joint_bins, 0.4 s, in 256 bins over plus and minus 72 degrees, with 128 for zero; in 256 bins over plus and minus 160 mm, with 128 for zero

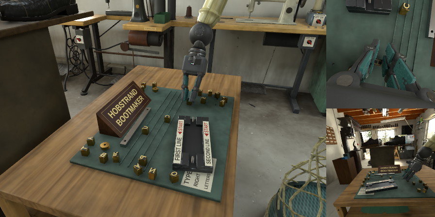R joints 129 16 24 114 7 -13 95, 679 -13 50, 7 50 -87, 99 -15 0, 17. Torso joints 499. Base. Camera 585 729 432, 22 -84 -50, -97 -25 0

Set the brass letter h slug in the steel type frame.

134 126 129 128 130 123 129 27 128 128 128 128
